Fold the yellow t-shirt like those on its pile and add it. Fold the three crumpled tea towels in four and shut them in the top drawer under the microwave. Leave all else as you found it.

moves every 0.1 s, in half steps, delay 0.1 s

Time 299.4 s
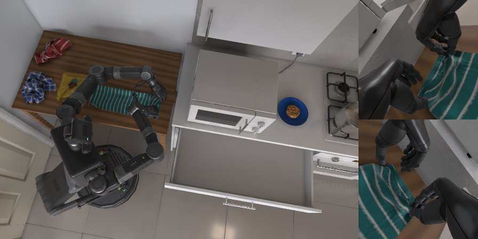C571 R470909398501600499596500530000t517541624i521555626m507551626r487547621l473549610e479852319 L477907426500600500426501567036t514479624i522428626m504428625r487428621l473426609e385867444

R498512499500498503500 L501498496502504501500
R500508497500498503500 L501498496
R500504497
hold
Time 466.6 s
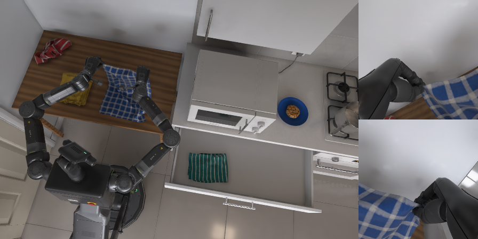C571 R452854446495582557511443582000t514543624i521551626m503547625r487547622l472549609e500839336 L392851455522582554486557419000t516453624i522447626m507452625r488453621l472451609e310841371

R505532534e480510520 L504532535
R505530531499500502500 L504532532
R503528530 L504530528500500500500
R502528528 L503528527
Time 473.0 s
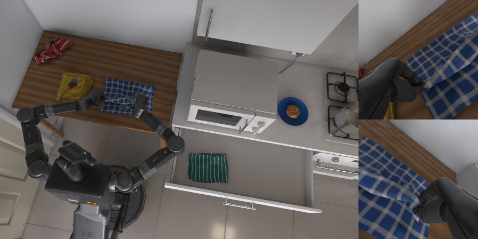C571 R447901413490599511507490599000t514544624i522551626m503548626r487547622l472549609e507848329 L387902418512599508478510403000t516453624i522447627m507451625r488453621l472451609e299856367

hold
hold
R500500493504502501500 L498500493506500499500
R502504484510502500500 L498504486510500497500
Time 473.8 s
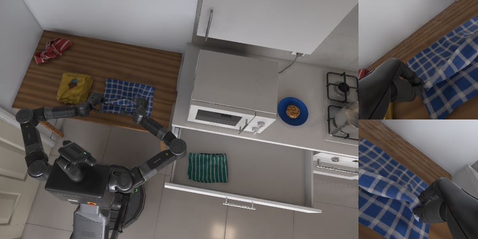C571 R448904409492597522508479597000t514543624i522551626m503548626r487547622l472549609e510851325 L386904414514597518479521404000t516453624i522447626m507452625r488453621l472451609e296859366

R501514471520502500500 L494516474521498495500
R501516471521502498500 L496516472521498495500e489526492
R501516471521502498500e512524477 L496516472519498494500e491526491
R498518472520502500500e510524480 L494518474519498494500e493528490
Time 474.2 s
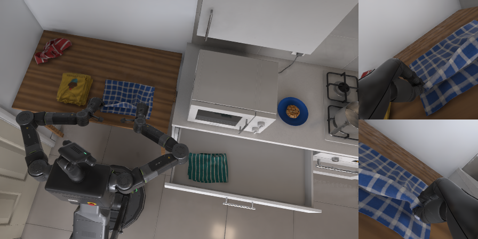C571 R448907404493593536509465593000t514543624i522551626m503548626r487547622l472549609e513857319 L386907410517593532481535408000t516454624i522447626m507452625r488453621l472451609e294865364

R499514474520502500500e506524482 L495516476519498494500
R498516476518502499500 L495516476518498496500
R500514480516502499500 L495514479515498496500
R499512484513502499500 L497512483512498497500
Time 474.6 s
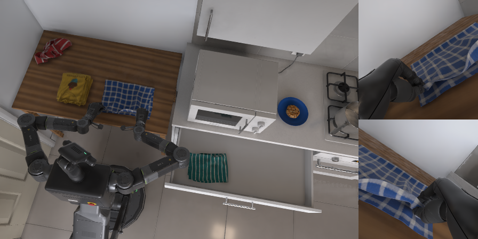C571 R448910400494587548511453587000t514543624i522551626m503547626r487547622l472549609e515862315 L385910405520587544484547413000t516454624i522447626m507452625r488453621l472451609e292870362

R497504490
L499502494503500500500
hold
L498498499
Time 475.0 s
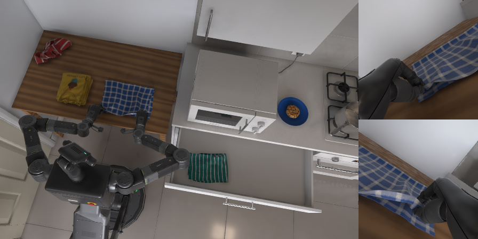C571 R448911399494585552511449585000t514543624i522551626m503547626r487547622l472549609e515864314 L385912404521585548485551416000t516454624i522447626m507452625r488453621l472451609e292874361

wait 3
Li496524489
Rt505530484i497481491m502492495r500503500l500502500 Lt503472484i497520491m498506496r500498500l500498501
Rt503511494i498496497m501505498r499511501l499510501 L498498499498500499500t501492495i498505498m497495499r499489501l499491501
R498498499498500499500t501489500i499512500m500514500r500516501l499516501 L500498497497500500500t499515501i499490500m498486501r499484501l500482500
R497498498t501482501i499515500m500516500r500516501l500517500 Lt500521502i500486500m500480503r500482500
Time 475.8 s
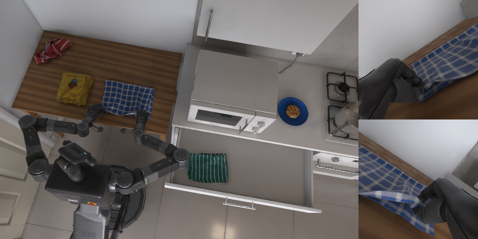C571 R448911399494585552511449585000t514545623i522554626m504550625r487553622l472555610e515864314 L385912404521586547485551415000t515454623i522446627m505450623r487447622l472445610e292874361

R497498498497500500500t501478502i499516499m500516500r501509499 Lt500523501i499483499m499485501r501489499l501491499
Rt500488501i500508499m500510500r500507499l501507499 L497498498497500500500t500513500i499491498m499491500r501494499l501494500
R498496496497498500500t500497500m500504500 Lt500503500i500498499m499497500
R496498495i500499500 L498496496t500499500i500502500m500499500
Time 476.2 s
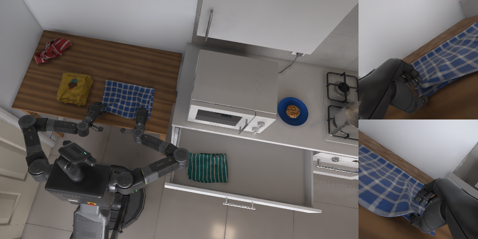C571 R448912399494586550511451586029t515524624i521569625m504568625r487567622l472570609e515864314 L385912404520587546484549414030t515476624i521430625m504432625r488432621l473431609e292873361

R496498492497500500500 L499498494497500500500
R494498488496500499500 L499498492496502502500
R493496480 L498496486
R491496471497500498500 L496496482496500502500
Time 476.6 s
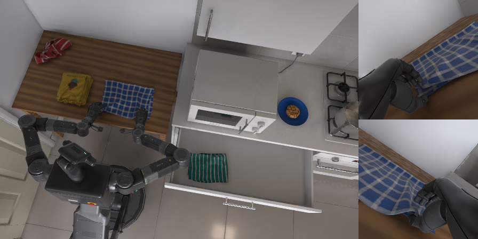C571 R447911397494588548510453588027t515526624i521568625m504568625r487569622l473571609e515864314 L385912403520588544483547414028t515475624i521432626m504432625r488432621l473429610e292873361

R490498466496500499500 L497498478
R490498466496500499500 L495498476496500502500
R492498467496500499500 L496498475e500494503
R492494470494500498500 L495494479495500504500e502488504
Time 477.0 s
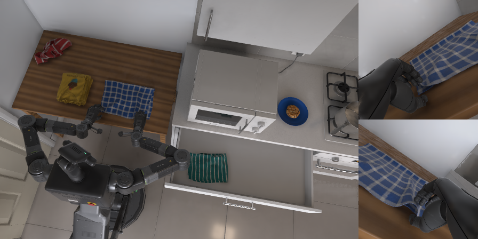C571 R445911390494589546510455589027t515526624i521568625m504568625r487569622l473571609e516864313 L384912398519589542483545412028t515475624i521432626m504432625r488432621l473429610e292873361

R493484475491498496500 L497486480491502506500
R494474481486498495500 L496474485489502509500
R497466488485500497500 L495466489487502508500
R498458493485500497500e499464512 L496458495487502508500
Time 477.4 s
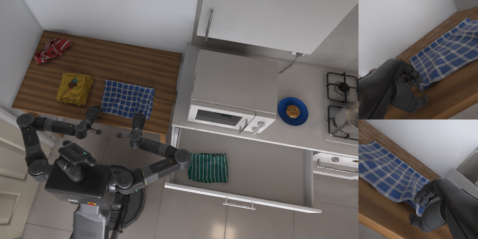C571 R445908385496592539508462592027t515526624i521568625m504568625r487569622l473571609e516861312 L383909394515592536480538410028t515475624i521432626m504432625r488432621l473429610e292869362

R494452501485502497500e495460521 L496454502487502508500
R490450507487504498500e485462531 L497450508490502507500
R484446515487506498500 L498444516490504507500
R480442520488506496500 L497442520490504507500
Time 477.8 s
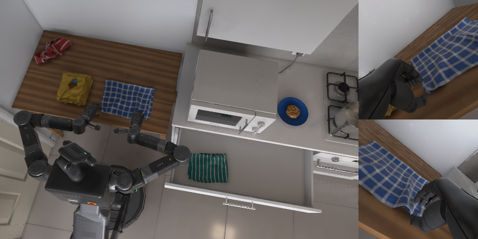C571 R443899386499596529510471595027t515526624i521568625m504568625r487569622l473571609e515854316 L383899395510596528477529407028t515475624i521432626m504432625r488432621l473429610e292862364

R477438528488506496500 L498438523491504506500
R476436532490504497500 L497436528491504506500e502452504
R476434537490504497500 L498432533491504506500e506450505
R478436536491504499500 L498436533491502506500e509458504
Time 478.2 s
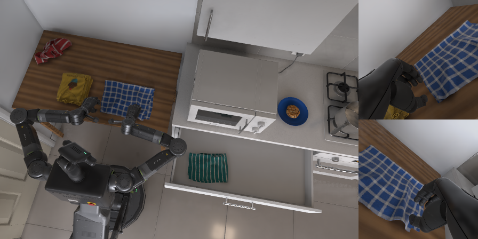C571 R439887392502598521513479597027t515526624i521568625m504568625r487569622l473571609e510847325 L382887401506598520473521406028t515475624i521432626m504432625r488432621l473429610e293853365

R485458524 L500458520
R493480510497502500500
L500498497
R500498497
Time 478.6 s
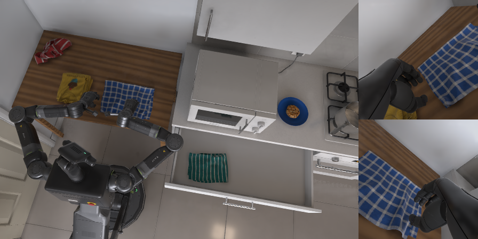C571 R436880396502599517515483597027t515526624i521568625m504568625r487569622l473571609e505841331 L382880404504598517472517406028t515475624i521432626m504432625r488432621l473429610e294847365

hold
hold
R501500498 L498500499
R503500500
hold
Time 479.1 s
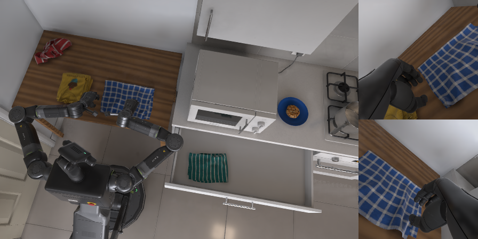C571 R437880396502599517515483597027t515526624i521568625m504568625r487569622l473571609e505841331 L382880404505598517472518406028t515475624i521432626m504432625r488432621l473429610e294847365

hold
hold
B500501498
B501505490
B503511479
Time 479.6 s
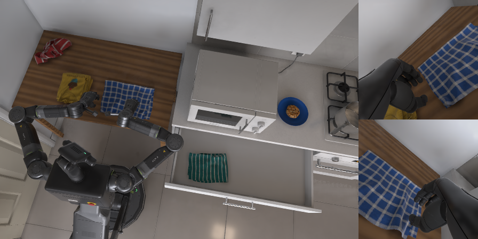C571 R437880396502599517515483597027t515526624i521568625m504568625r487569622l473571609e505842331 L382881404505598517472518406028t515475624i521432626m504432625r488432621l473429610e294847365

R497498498501500498500 B506518467
B508524457
B509529447
B510533439
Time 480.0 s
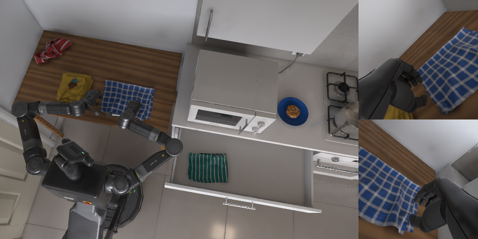C571 R441880394504598517523483596027t515526624i521568625m504568625r487569622l473571609e503842323 L388880407506598517464518408028t515475624i521432626m504432625r488432621l473429610e296848376

L500498497 B512537432
B514540425
B515542420
B516544417
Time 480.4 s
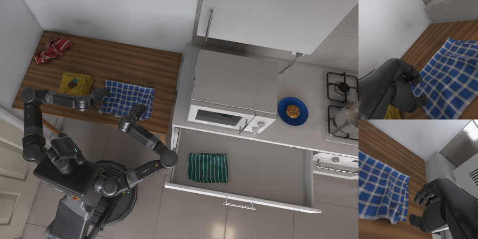C571 R450880388507598516541482590027t515526624i521568625m504568625r487569622l473571609e497842307 L399880411509598515447518417028t515475624i521432626m504432625r488432621l473429610e304848398

B515545417
B515545417
B515543418
B515541422
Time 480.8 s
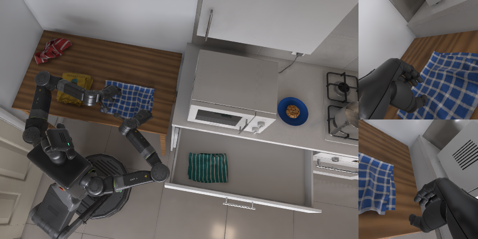C571 R458881379511598513561483577027t515526624i521568625m504568625r487569622l473571609e485842289 L415881413512598512429518432028t515475624i521432626m504432625r488432621l473429610e319848423

B513538428
B511535436
B510531442
B508526452
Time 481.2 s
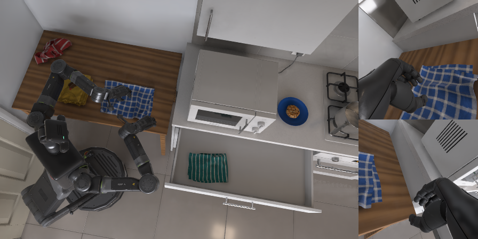C571 R465881369514598511576483563027t515526624i521568625m504568625r487569622l473571609e472842275 L429881412515598510416517448028t515475624i521432626m504432625r488432621l473429610e338848442

B507520462
B505515473
B503509484
hold
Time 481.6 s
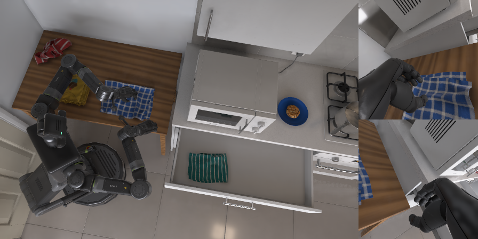C571 R467880363515598509583483554027t515526624i521568625m504568625r487569622l473571609e463842269 L437881410516598508411518459028t515475624i521432626m504432625r488432621l473429610e350847450

hold
hold
hold
hold
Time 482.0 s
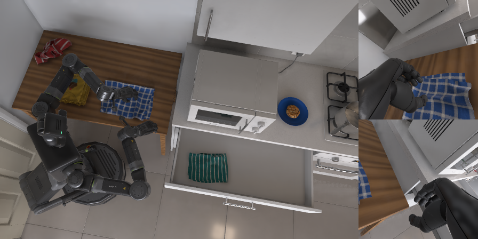C571 R467880363515598509583482553027t515526624i521568625m504568625r487569622l473571609e463841269 L438881410516598508410518459028t515475624i521432626m504432625r488432621l473429610e351847451

R499498502
hold
hold
R499498502500502500500t500498500i500502500m500502500r500502500l500502500 L506498512500506500500t500501500i500498500m500498500r500498500l500498500
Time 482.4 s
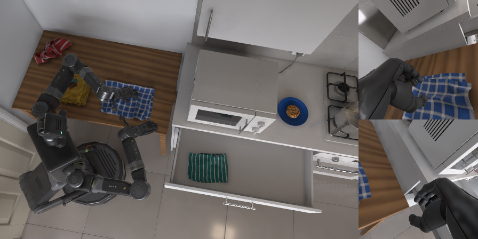C571 R467880363515598509583483553027t515526624i521568625m504568625r487569622l473571609e463842269 L438881410516598508410518459028t515475624i521432626m504432625r488432621l473429610e351848451

R498498506499504502500t500496500i500504500m500505500r500504500l500504500 L513500527500512503500t500503500i500497500m500496500r500496500l500497500
R497500510499504502500t500496500m500504500l500504500 L517502537499516504500
R498500513499504502500 L518502540499520504500
R498502513499506502500 L519504541499522504500
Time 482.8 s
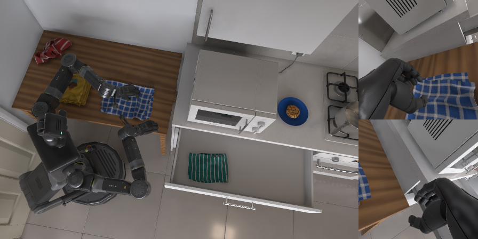C571 R467881364514599508584484551034t515522624i521572625m504572625r487572622l473574609e463841271 L440881414514599507407516466033t515477624i521429626m504429625r488429621l473427610e348848452

R497502515498508503500 L521506543499524504500
R494506518499508504500 L523510544501526506500
R493506522499508504500 L524510545501526506500
R492510524498508503500 L524514545500528507500
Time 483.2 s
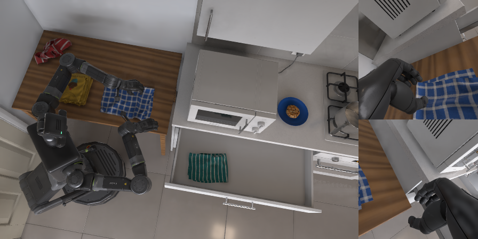C571 R467882367512599507587486547035t515522624i521572625m504572625r487573622l473575609e463841276 L445883423511599504402512482034t515478624i521429626m504428625r488428621l473427610e346850453

R491510526498508503500 L524516542498528506500
R492514529498508503500 L522518541500530507500
R490514530500508503500 L522518538501530506500e520506493
R488516533500508503500 L521522535501532506500
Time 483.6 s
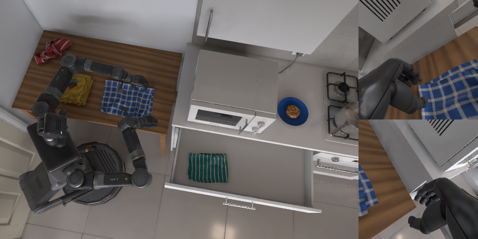C571 R465884373510599504590489542035t515521624i521572625m504572625r487573622l473575609e464842285 L450887432507600501400506502034t515478624i521429626m504428625r488428621l473427610e347852452

R488518533499508504500 L520524534500532507500
R488520536498510503500 L519526529500532507500
R489522539498510503500e492504556 L518524526501528506500
R484530545498512506500 L516528522500518503500
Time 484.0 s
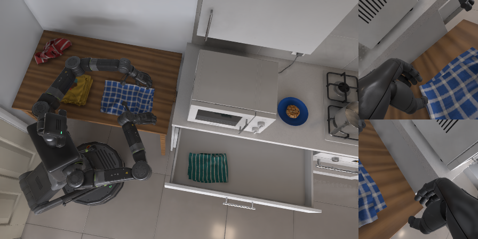C571 R463889380507600503593492536035t515521624i521572625m504572625r487573622l473575609e463844294 L454892439502600500403502524034t515478624i521429626m504428625r488428621l473427610e354854450

R481538550500514507500 L515534521
R477550555499516509500 L513538517
R478554553498516506500 L512540514
R483554544498516506500 L507538510
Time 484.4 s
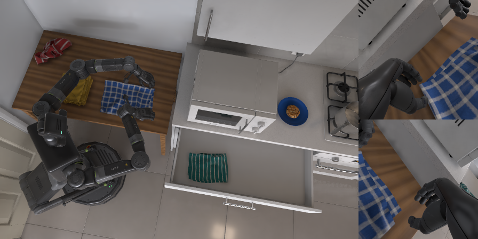C571 R460897391503600501596497527035t515521624i521572625m504572625r487573622l473575609e460848308 L458899444500600499405500532034t515478624i521429626m504428625r488428621l473427610e359858447

R489546529498514506500 L505534506
R495538511499508504500e489518522 L502530501
R497532500 L501526498
R500524497 L498524496
